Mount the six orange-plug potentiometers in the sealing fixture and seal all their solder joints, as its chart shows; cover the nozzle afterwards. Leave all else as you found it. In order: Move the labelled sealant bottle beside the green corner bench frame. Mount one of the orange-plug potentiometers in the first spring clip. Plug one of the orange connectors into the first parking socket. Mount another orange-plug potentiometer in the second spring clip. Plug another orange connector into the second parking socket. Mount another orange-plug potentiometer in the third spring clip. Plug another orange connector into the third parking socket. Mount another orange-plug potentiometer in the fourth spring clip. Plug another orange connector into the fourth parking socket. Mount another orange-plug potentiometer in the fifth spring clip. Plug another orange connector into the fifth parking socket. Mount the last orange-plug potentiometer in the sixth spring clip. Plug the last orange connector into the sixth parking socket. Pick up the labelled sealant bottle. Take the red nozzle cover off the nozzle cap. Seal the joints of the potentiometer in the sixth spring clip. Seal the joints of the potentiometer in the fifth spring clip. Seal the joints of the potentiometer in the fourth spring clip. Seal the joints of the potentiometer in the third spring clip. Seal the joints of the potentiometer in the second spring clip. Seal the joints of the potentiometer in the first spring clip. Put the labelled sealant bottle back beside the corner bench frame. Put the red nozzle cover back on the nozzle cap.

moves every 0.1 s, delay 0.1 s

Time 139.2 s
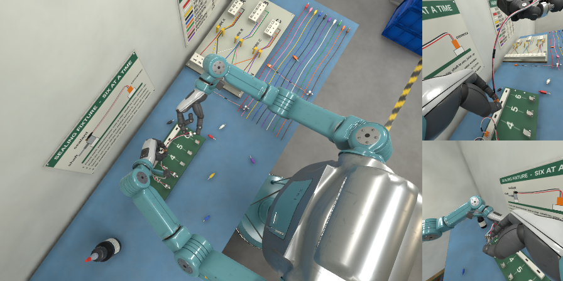C578 R486710301516549414402502483008t514531624i516564625m507545564e564719330 L457744291536593513530502404000t515464624i517445625m506456571e490711207

R499505499500502500500t502507498 L499501499500498500500t501489497i501511496m500500497
R497513496500506499500 L498502497500494499500t501487495i502514494m500500497
R495525492500511499500 L497504495501489498500t502486495i503515494m500500497
R492536488500516499500 L496505494502485498500m500500497
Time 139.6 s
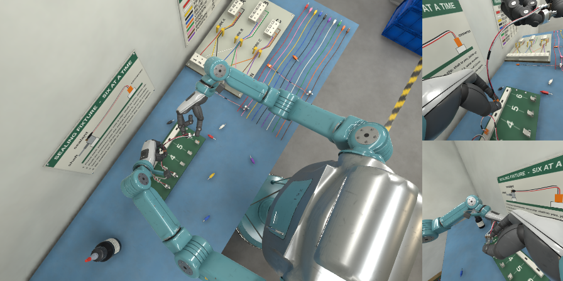C578 R484715299509549413400503491008t515531624i516564625m507545564e567723328 L457745290536592516537502407000t515463624i516446625m507456568e490713204

R490544485500519500500 L495508492502482497500t502485495m500500497
R490545484500520500500 L494508492503481497500m500500497
R490545484500520499500e525528481 L494508492503481497500
R490545484500520499500t500508498i501492498e525523483 L495507492502481497500
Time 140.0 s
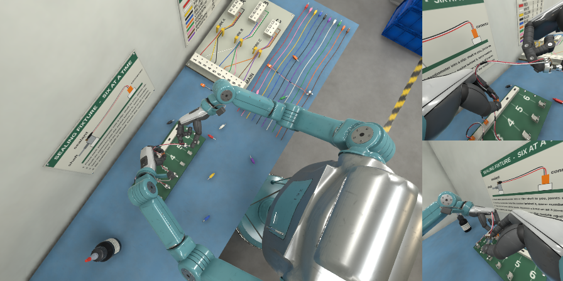C578 R480731294488549414401503515008t515531624i516564625m507545564e574734322 L454747288534590527558503419000t515463624i518446625m507456564e492719198

R490546484500520500500t500507498i501493498e523520484 L495507492502481497500t502486495m500499499
R490545484500520500500t500508498i501492498m500500499e520517482 L495507492502481497500
R490547484500520499500t501510497i501490497e516514482 L499510491502481497500
R490550484500519499500t501511497i501489497e512512481 L505513490502482498500
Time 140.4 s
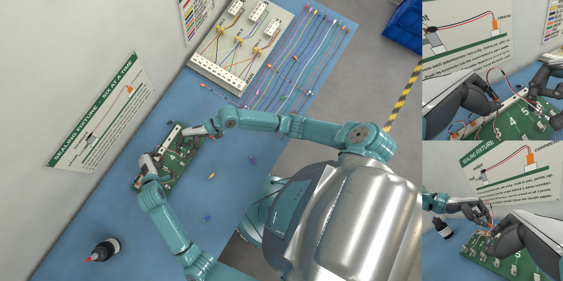C578 R475750287465549421410504543008t515531624i515564625m507545564e584742315 L452750285529588539578502438000t515463624i518446625m507455563e495726192

R493549488500514500500t501513496i502487496e507508487 L514516488502487498500
R496542494500508500500t501514496i502486496e503503494 L525518487501493499500
R498531499 L527517488
R500521500t501513496i502488496 L522513492
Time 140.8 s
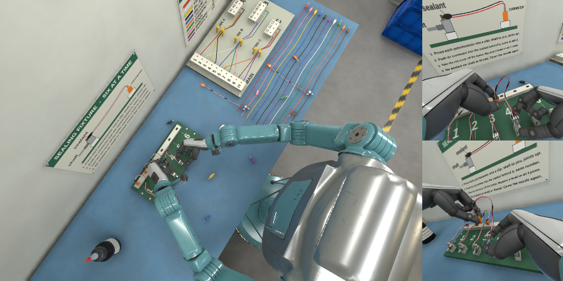C578 R472769283452549427418505557007t515531624i515563625m507545563e587745310 L459757280523586545587502451000t515463624i518446625m507455563e502734185

R500512501t501514496i502486496 L512507496
Rt501510497i502491497
Rt501506499i501495499
L500500500
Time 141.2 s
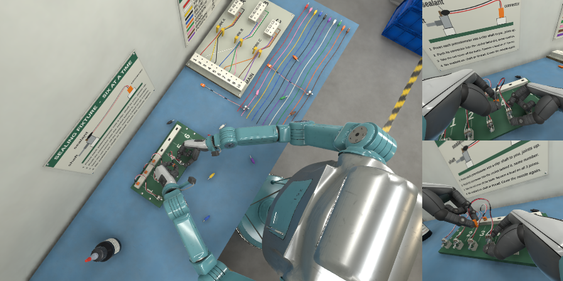C578 R472773284452550428418505558008t514531624i516564625m507545563e587745310 L464759279523586545587502451000t515463624i518446625m507455563e506737182

hold
Rm500500501
Lt503486495
hold
hold
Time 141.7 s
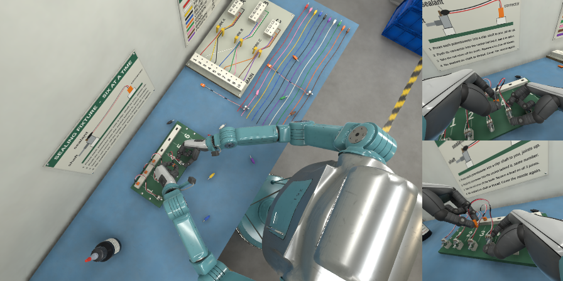C578 R472773284452550428418505558008t515531624i515564625m507545564e587745310 L464759278524586545587502451000t515463624i518446625m507455563e506737182

R502499498501501500500 L505502500502494498500
R504498497502501499500 L509504501504489496500
R504498497502501499500 L512507504504491497500
L511507506
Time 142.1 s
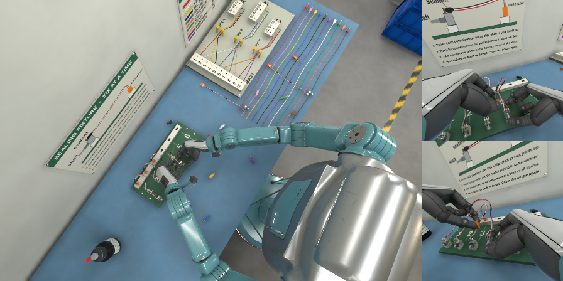C578 R472773283452551429419505558008t515531624i515564625m507545564e588746308 L466760279522584549591500458000t516463624i518446625m507455563e509739182

R500501500 L507505504
hold
hold
hold
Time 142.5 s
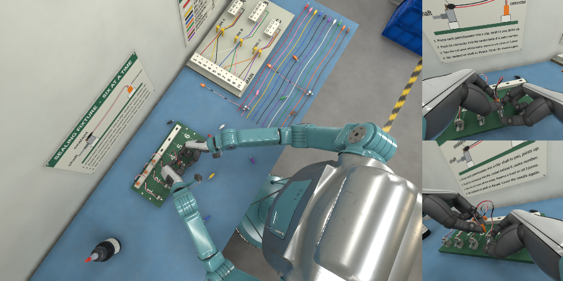C578 R473772283451552429419504559008t515531624i515564625m507545564e589746308 L469762280521583551592500461000t516463624i518446625m507455563e512741183

R501501500 L502502502
L504504503
R502502500 L505505503
R502502499 L503504502
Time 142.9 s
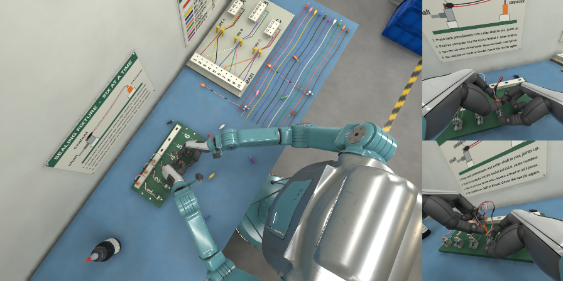C578 R473773283451552429419504559008t515531624i515564625m507545564e589747308 L470763281521583551592500461000t516463624i518446625m507455563e513742183

L502504501t504486495
R501502498i501491497 L501504501
R501503499t500507498i501489497m500500499 L500504500
R501503499t501508498i502488497 L500504500
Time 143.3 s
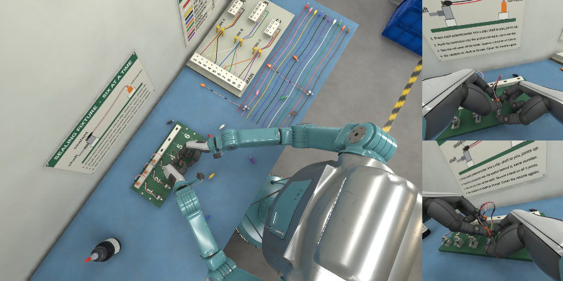C578 R473773283451551430419504559007t515532624i515565625m507545564e589747307 L470765282521583551592500461000t517463624i518446625m507455563e514742183

Rt501509497i502487496
Rt501511497i502485496
Rt501512496i502484495
hold
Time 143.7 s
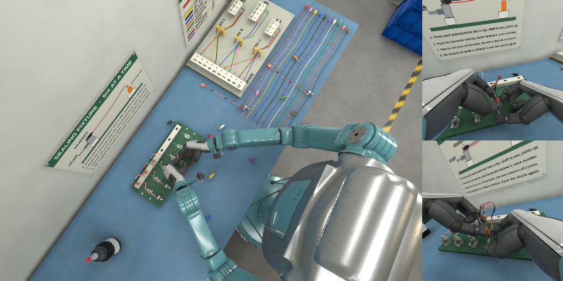C578 R473774283451552430419504559007t515533624i515565625m507545563e589747307 L470766282521583551592500461000t517463624i518446625m507455563e514742183

hold
R501501499t500506498i501492498 L500501500
Rt500499500i500499500 L500503500
Ri500501500 L500504500
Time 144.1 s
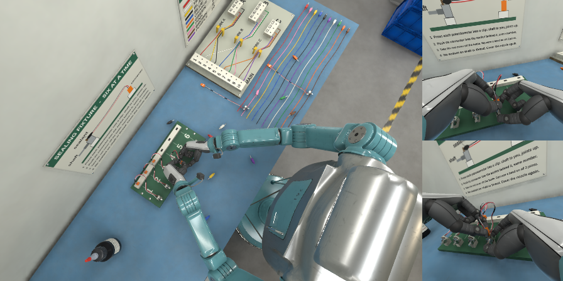C578 R473774283451552430419504559008t514532624i515566626m507545563e589747307 L470766282521583551592500461000t517463624i518446625m507455563e514743183

Rt500498500i500501500 L500504499
Rt500498500i500501500 L500504499
Rt500497500i500502500 L500504499
Rt500497500i500502499 L500504500
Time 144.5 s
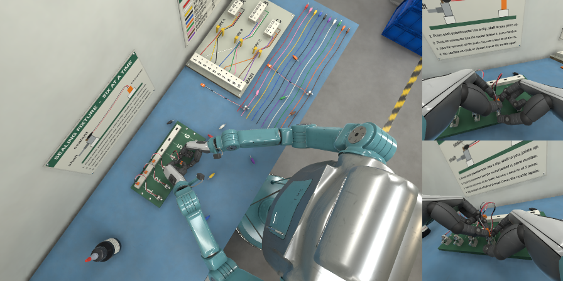C578 R474774282451552429419504559011t514531624i515568626m507545563e589747307 L470767282521583551592500461000t518463624i518446625m507455563e515743183

Ri500502499
L500504500t500486495
hold
Ri501501500 L500504499
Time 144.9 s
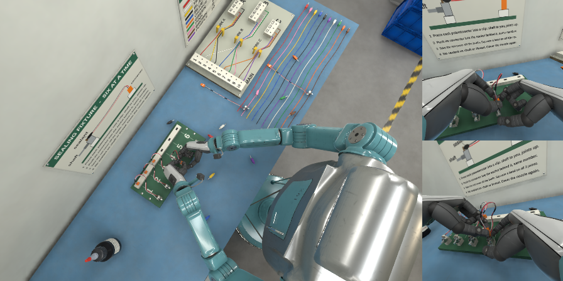C578 R474774282452552429419504559014t514528624i515570625m507545563e589747307 L470767282521583551592501461000t518463624i518446625m507455563e515743183

hold
Ri501501501
Rt501496501i500502501m500499505 L499499499e496498499
Rm500500506 L497491498e493496499
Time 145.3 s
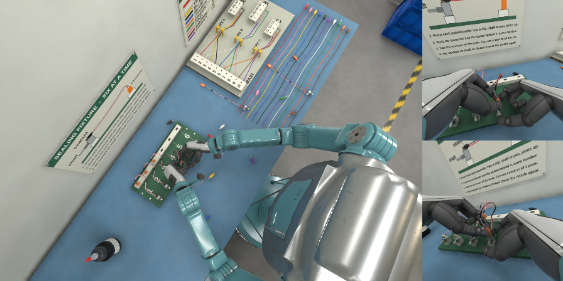C578 R474774282452552429419504559015t514527624i516571625m507544564e589747307 L470767282521583551592500461000t517463624i518446625m507455563e514743183

Rt501497500m500500506 L490484496e489493499
R500499500m499500506 L479479493
R501499502t500499500m499499505 L469482496
R502498505i500501500m500500502 L464490506500500499500
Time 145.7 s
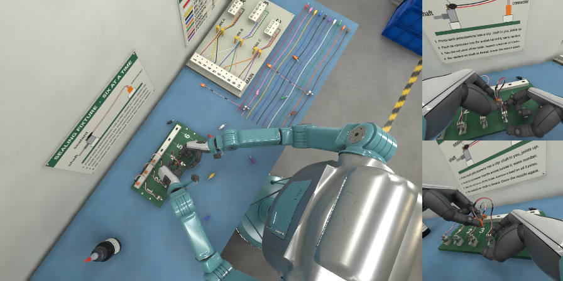C578 R474774283451552429419504559018t515524624i515572626m506543572e590747308 L462760279521583551592500461000t517463624i518446625m507455563e508739183

R505495508m500500502 L467500518
R507492510 L474508527
R507490510i500499500 L480514531
R506487508i500497500 L485518530
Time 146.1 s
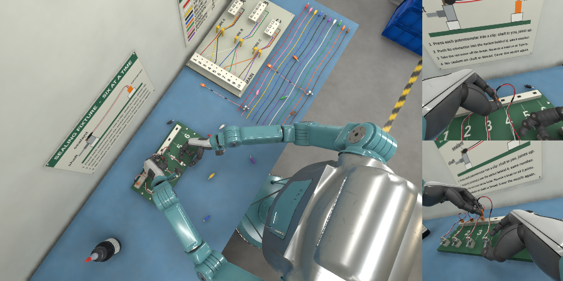C578 R476771286451552429419504559019t515524625i515573626m506543574e592746311 L450762289523583551592499461000t517463624i518446625m507455563e503732195

R504486505 L490519523t500486495
R502488502 L496517513
R500492500 L500512505
hold
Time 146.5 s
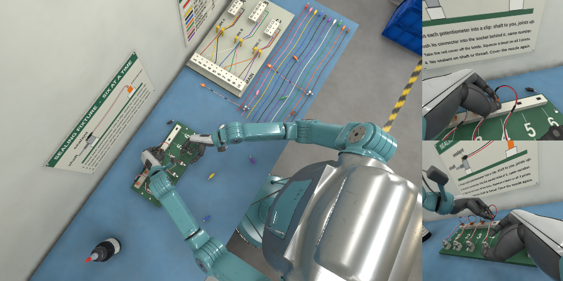C578 R477766288451552430419504559018t515524625i516570626m506543574e593746312 L448769295522583551592499461000t515463624i518445625m507455563e503730202

hold
hold
hold
hold
L501502501498499502500
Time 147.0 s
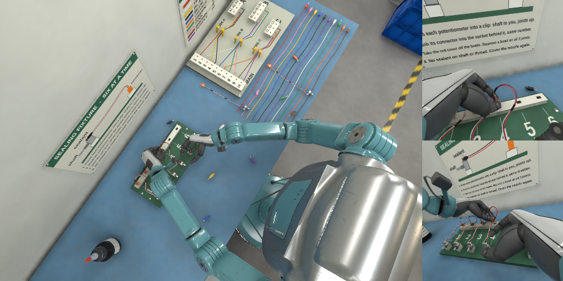C578 R477766288451552429419504559018t515524625i516570626m506543574e593746312 L448769295522583551592500461000t515463624i518445625m507455563e503730202

L502503502496499504500
L502503503496499505500
L501503502497499504500
L501502501498500502500
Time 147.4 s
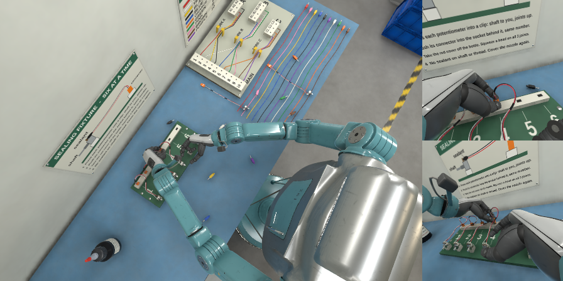C578 R477766288451552429419504559018t515524625i516570626m506543574e593746312 L448771296517587547592503462000t515463624i518445625m507455563e504730203

hold
hold
hold
L500501500
L500502500
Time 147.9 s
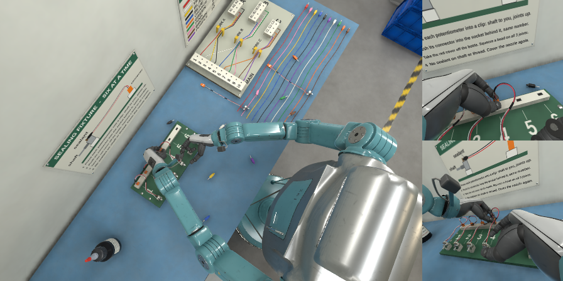C578 R477766288451552429419504559018t515524625i516570626m506543574e593746312 L448771296516587546592503462000t515463624i518445625m507455563e504730204

L500503500
L500503500
L500503500
L500504500
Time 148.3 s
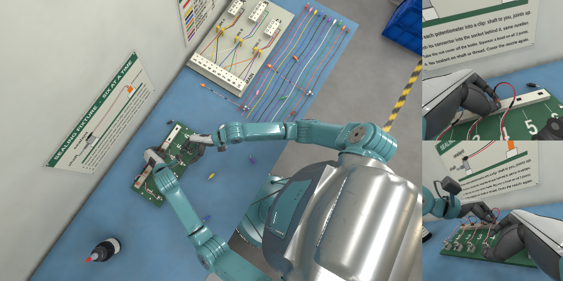C578 R477766288451552429419504559018t515524625i516570626m506543574e593746312 L448772296516587546592503462000t515463624i518445625m507455563e504731204

hold
L500504499
hold
hold
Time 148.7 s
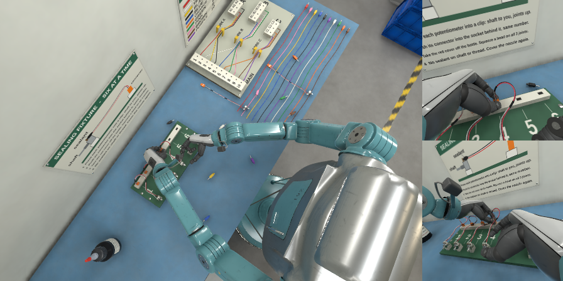C578 R477766288451552429419504559018t515524625i516570626m506543574e593746312 L448772296516587546592504462000t515463624i518446625m507455563e504731204

hold
L500504499
hold
L501505500
L501506500
L500507499
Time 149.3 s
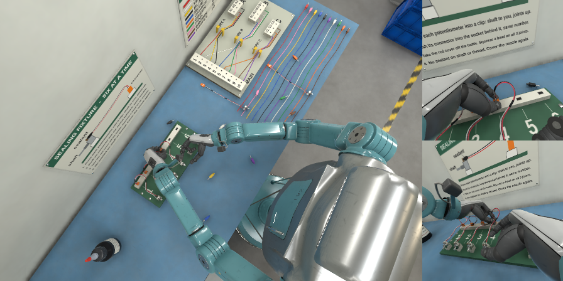C578 R477766288451552429419504559018t515524625i516570626m506543574e593746312 L448773296516587546592504462000t515463624i518446625m507455563e504731204

hold
hold
hold
L501502499
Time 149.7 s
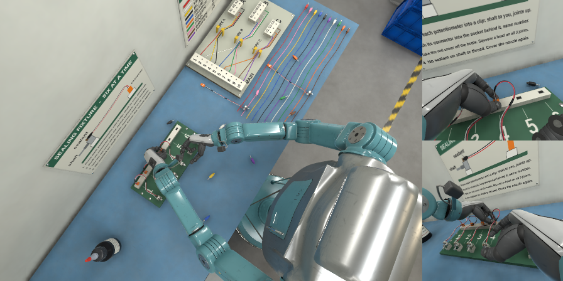C578 R477766288451552429419504559018t515524625i516570626m506543574e593746312 L448773296516587546592504462000t515463624i518445625m507455563e504731204

L500500499t501492497i500509496m500500502
L500497498t500503500i499497499m500501507
R501498501 L499493496t500510501i498489500m500500507
R505491507 L498486494t500511501i498488500m500500504
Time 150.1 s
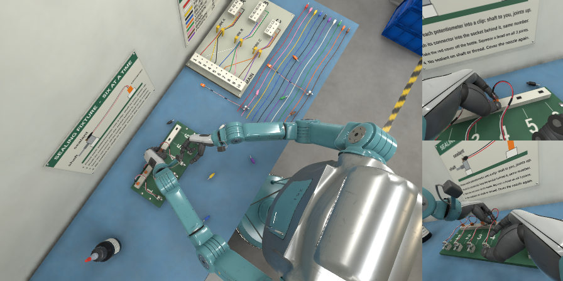C578 R477766288451552429419504559018t515524625i516570626m506543574e593746312 L448773296516587546592503462000t515463624i517444625m507456566e504731204

R511484514501500500500 L497479493m500500502
R520481525503500498500 L497469492t500503500i499497500m500500502
R528481532506499496500 L497461490e487493487
R532489534511499493500 L503458492499504501500m499500502e483489486
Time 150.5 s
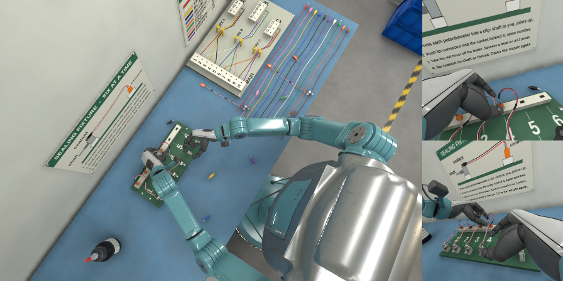C578 R482760294452553431419504559018t515524625i516570626m506543574e597745317 L447765293516587546592503462014t515473625i515433625m507456571e503731200

R533499531515498490500 L511463495498509501500
R532505528516498489500 L517474499498514501500m500500502
R531506526516498489500 L521484501498516501500
R531505526517498489500 L522490503498516501500m500500501
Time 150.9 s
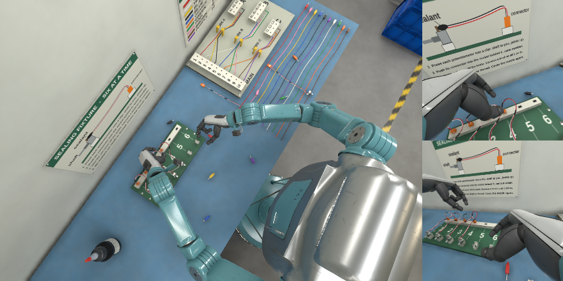C578 R497760309462573444418502558018t515524625i516570626m506543574e608739330 L452749291520589541586504449014t515473624i515433625m506456573e496726195

R530503526517498489500 L523493504498516501500
R530502525517498489500 L523495504498516501500
R530501525517498489500 L523495504498516502500
R531500525516498489500 L523494504498516502500
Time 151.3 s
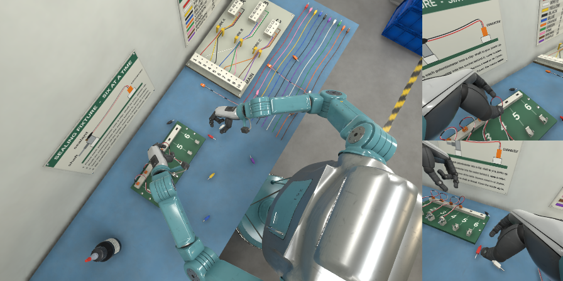C578 R508761319474588461417500556018t515524625i516570626m506543574e613734336 L461746292526590534574504433014t515473624i515433625m506456574e495725195

R531501525516498489500e514480518 L523494504497516501500
R530503525517498489500 L523494505497516501500
R530505525517498489500 L523494504498516501500
R530510524516498489500 L524494504498516501500
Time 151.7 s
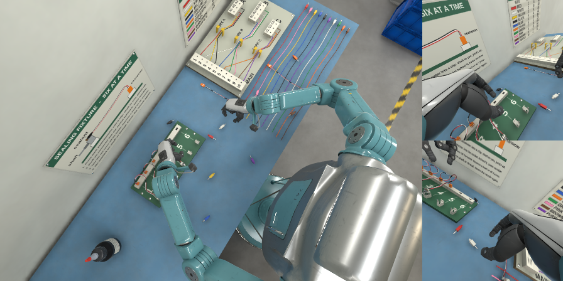C578 R523762333490599486416499554018t515524625i516570626m506543574e620724344 L472744293531592523554503416014t515473624i515433625m506456574e494723197

R530515524516498489500 L523494504498515501500e495490505
R527520523515499490500 L521495504498514502500e494489505
R523522519513499492500 L518496503498512501500
R517517513509499494500 L513497502498509500500
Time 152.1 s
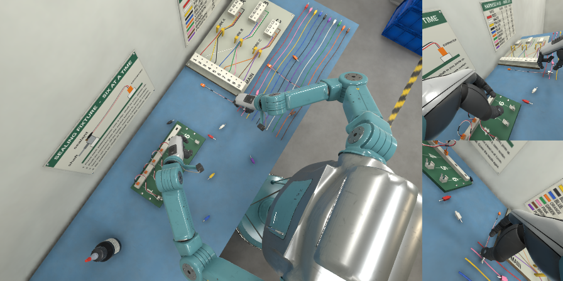C578 R535768342503600507414500552018t515524625i516570626m506543574e625721346 L481742295533593515537501407014t515473624i515433625m506456574e492720199

R511511508506499496500 L508498502499506500500
R505505504
R501502501501500499500 L501500500
R500500500
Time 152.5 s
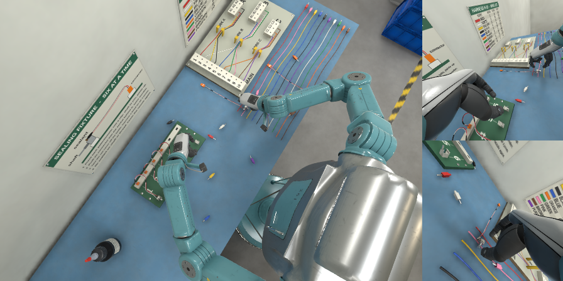C578 R540773347509598516414499551018t515524625i516570626m506543574e628720346 L485741295534594510528500404014t515473624i515433625m506456574e492718201

hold
hold
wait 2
R499502499505501497500
R499504498510501494500
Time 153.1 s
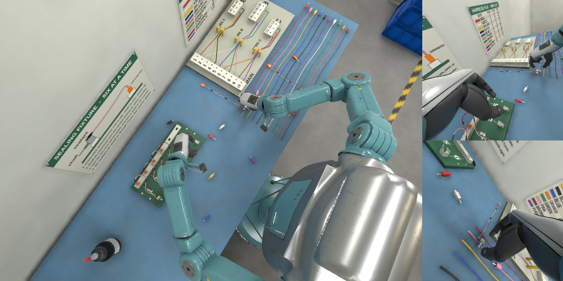C578 R540773347511598519414500551018t515524625i516570626m506543574e626721345 L485741295534594510528500404014t515473624i515433625m506456574e492718201

R498506497513501492500
R498507497516502491500
R498507497517502490500
R498508496516502490500
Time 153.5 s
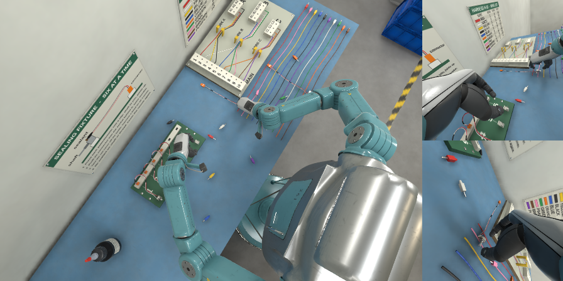C578 R540776346523589539415499553018t515524625i516570626m506543574e618729340 L485741295534594510528500404014t515473624i515433625m506456574e492719201

R498510497512501493500
R499511498507501496500
R500510499503500498500
R500507500
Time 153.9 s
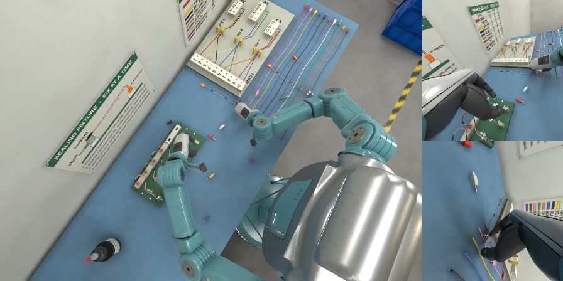C578 R540780346530582549416499554018t515524625i516570626m506543574e613733336 L485741295534594510528500404014t515473624i515433625m506456574e492718201

hold
hold
hold
Rt500505500i500494500
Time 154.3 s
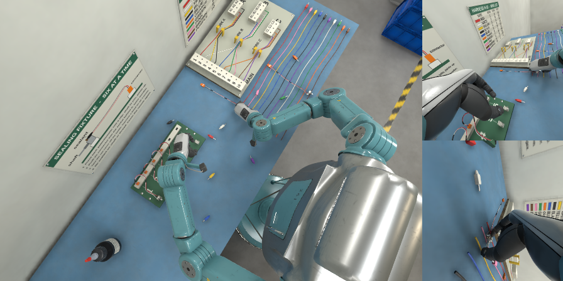C578 R539780346530582549416499554018t515524625i516570626m506543574e613733336 L485741295534594510528500404014t515473624i515433625m506456574e492719201

hold
Rt500505500i500494500
Rt500505500i500494500
Rt500505500i500493500
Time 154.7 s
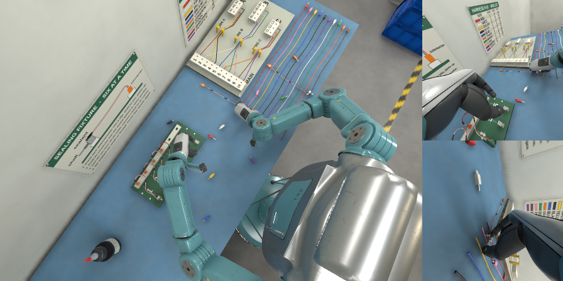C578 R539780346530582549416499554010t515529625i515564626m506543574e613733336 L485741295534594510528500404014t515473624i515433625m506456574e492719201

Rt500503499i500495499
Rt501508497i502491496m500500498
Rt501514495i502486494m500500497
Rt501515495m500500497
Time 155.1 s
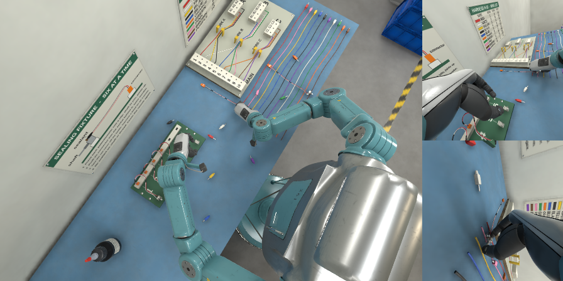C578 R539780346530582549416499554008t515529624i516561625m506544573e613733336 L485741295534594510528500404014t515473624i515433625m506456574e492719201

Rt501515496i502487496m500500497
R499496500m500500497
R498489501m500500497
R495480504497499501500i502486495m500500497 L500501500
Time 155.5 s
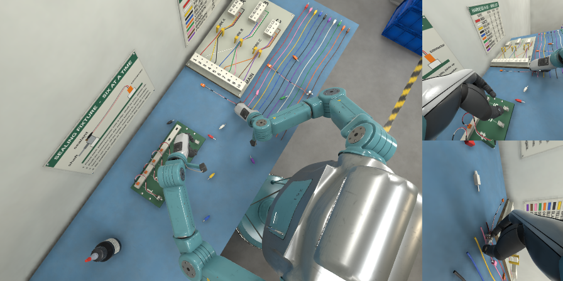C578 R539779346530582549416499554008t515530624i516562625m506544570e613733336 L485741295534594510528500404014t515473624i515433625m506456574e492719201

R491473506491497502500e499486515
R488470508485496503500m500500497e500481519 L500502500
R487472509482495503500 L500502500
R487474509482494503500i502486496m500500497 L500502500
